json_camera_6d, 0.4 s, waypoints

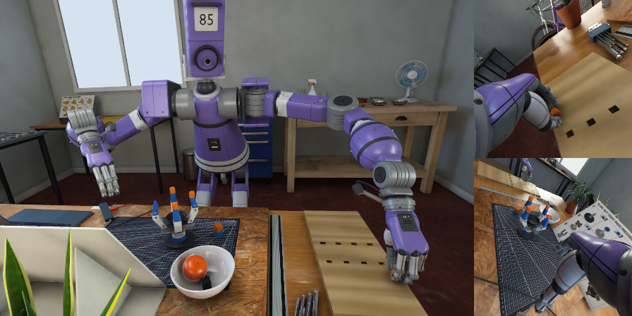R -394 85 778, 4 95 32, 63 22 -74, 96, tips 15 -12 123, 21 106 124, 4 106 125, -13 107 122. L 366 261 581, 4 95 32, 9 -32 94, 17, tips 15 -30 124, 24 -62 126, 6 -63 125, -10 -40 66. Base. Camera 479, -4 -95 -32
{"right": {"position": [-0.394, 0.085, 0.778], "rotation": [0.773, -0.229, 0.591, 0.633, 0.223, -0.741], "gripper": 0.096, "thumb": [0.015, -0.012, 0.123], "index": [0.021, 0.106, 0.124], "middle": [0.004, 0.106, 0.125], "ring": [-0.013, 0.107, 0.122]}, "left": {"position": [0.366, 0.261, 0.581], "rotation": [-0.995, 0.010, 0.102, 0.093, -0.322, 0.942], "gripper": 0.017, "thumb": [0.015, -0.030, 0.124], "index": [0.024, -0.062, 0.126], "middle": [0.006, -0.063, 0.125], "ring": [-0.010, -0.040, 0.066]}, "base": [0.000, 0.000, 0.000]}

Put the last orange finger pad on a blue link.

{"right": {"position": [-0.394, 0.085, 0.778], "rotation": [0.773, -0.232, 0.591, 0.633, 0.214, -0.744], "gripper": 0.096, "thumb": [0.015, -0.012, 0.123], "index": [0.021, 0.106, 0.124], "middle": [0.004, 0.106, 0.125], "ring": [-0.013, 0.107, 0.122]}, "left": {"position": [0.366, 0.261, 0.581], "rotation": [-0.994, 0.022, 0.105, 0.093, -0.319, 0.943], "gripper": 0.009, "thumb": [0.015, -0.032, 0.124], "index": [0.024, -0.056, 0.126], "middle": [0.006, -0.054, 0.125], "ring": [-0.010, -0.040, 0.065]}, "base": [0.000, 0.000, 0.000]}
